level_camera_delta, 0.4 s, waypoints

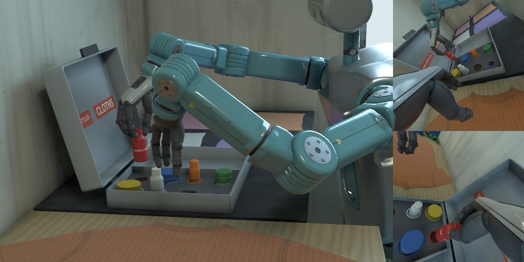R -158 390 1494, 1 100 0, -84 1 -55, 14, tips 15 31 125, 22 59 126, 4 61 125. L -67 386 1203, 0 100 -1, 37 -1 -93, 60, tips 15 -9 124, 21 -83 126, 4 -84 126. Base. Camera 540, -1 25 97, 100 3 0

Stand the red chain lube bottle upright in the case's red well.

R496536497499500501486t503515496i499488496m500498499 L500500500500500500501t500500500i500500500m500500500 B500500500
